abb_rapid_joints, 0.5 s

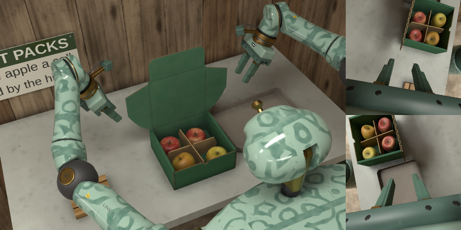R joints 123 31 -106 52 -80 101 -100, 666 -211 208, 2 46 -89, 100 -3 1, 39. L joints 104 29 -59 52 -128 126 -106, 664 214 214, 2 -48 -88, -100 -4 0, 40. Torso joints 205. Base. Camera -267 382 1070, 68 -26 -69, -39 -92 -4
T_ROB_R: MoveAbsJ [122.7,30.6,-105.8,51.9,-80.2,101.4,-100.2], vmax, fine, tool0;
T_ROB_R: g_MoveTo 39.2;
T_ROB_L: MoveAbsJ [103.9,29.0,-58.7,51.7,-128.5,126.4,-106.0], vmax, fine, tool0;
T_ROB_L: g_MoveTo 40.3;
Set_torso [204.5];
Set_base [0.0,0.0,0.0];

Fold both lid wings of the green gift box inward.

T_ROB_R: MoveAbsJ [122.6,18.9,-111.3,44.6,-86.6,104.3,-101.1], vmax, fine, tool0;
T_ROB_R: g_MoveTo 30.2;
T_ROB_L: MoveAbsJ [107.9,19.7,-68.4,45.3,-134.0,126.7,-107.3], vmax, fine, tool0;
T_ROB_L: g_MoveTo 29.6;
Set_base [0.1,-0.1,0.0];
